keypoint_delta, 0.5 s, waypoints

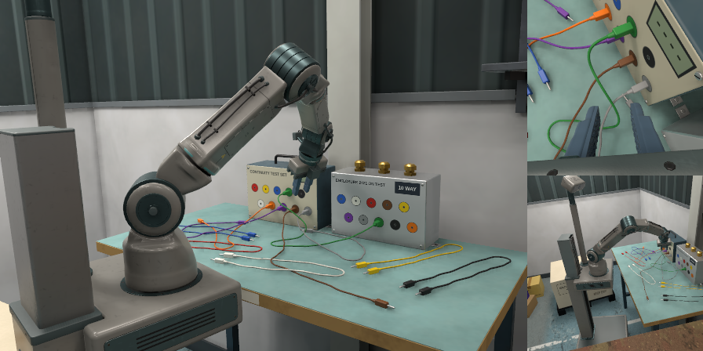R 105 297 1373, -18 86 49, 86 -10 49, 32. Base. Camera 450, -1 18 98, 100 4 0

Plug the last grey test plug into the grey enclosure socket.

R522579480531501522511469536 B500500500
